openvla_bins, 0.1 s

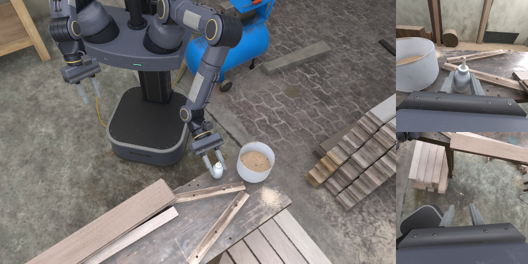R -358 -119 1024, 16 82 55, -68 49 -55, 36. L 70 131 1071, 41 90 -13, -89 37 -27, 35. Camera 1013, 3 -56 -83

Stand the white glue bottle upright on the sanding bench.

128 128 128 128 128 128 83 128 130 131 128 128 128 72
